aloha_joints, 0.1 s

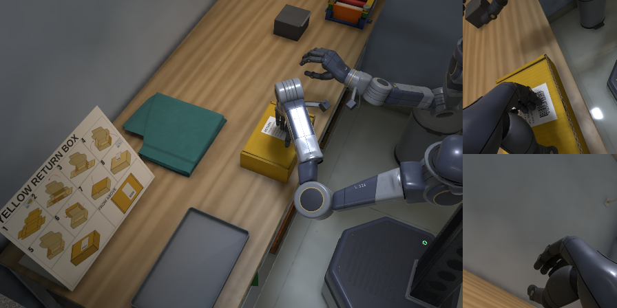R joints 76 24 -104 119 -56 -44 69, 538 -165 997, 88 -7 -47, 47 -4 88, 25, tips 15 27 124, 21 67 125, 4 67 126, -12 67 121, -27 69 109. L joints 20 69 -64 79 -109 92 154, 503 50 903, -7 30 -95, -22 93 31, 70, tips 15 -4 124, 21 -89 126, 4 -89 125, -12 -90 122, -27 -90 109. Torso joints 522. Base. Camera 251 949 2008, 28 -54 -79, -90 -44 -1
[0.345, 1.208, -1.116, 1.371, -1.895, 1.607, 2.693, 0.73, 0.015, -0.004, 0.124, 0.021, -0.089, 0.126, 0.004, -0.089, 0.125, -0.012, -0.090, 0.122, -0.027, -0.090, 0.109, 1.318, 0.422, -1.809, 2.080, -0.972, -0.767, 1.206, 0.26, 0.015, 0.027, 0.124, 0.021, 0.067, 0.125, 0.004, 0.067, 0.126, -0.012, 0.067, 0.121, -0.027, 0.069, 0.109, 0.522, 0.000, 0.000, 0.000]

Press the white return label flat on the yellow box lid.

[0.351, 1.192, -1.132, 1.365, -1.905, 1.587, 2.681, 0.73, 0.015, -0.004, 0.124, 0.021, -0.089, 0.126, 0.004, -0.089, 0.126, -0.012, -0.090, 0.122, -0.028, -0.091, 0.109, 1.313, 0.421, -1.804, 2.078, -0.971, -0.767, 1.204, 0.26, 0.014, 0.027, 0.124, 0.021, 0.067, 0.125, 0.004, 0.067, 0.126, -0.012, 0.067, 0.121, -0.027, 0.069, 0.109, 0.522, 0.000, 0.000, 0.000]
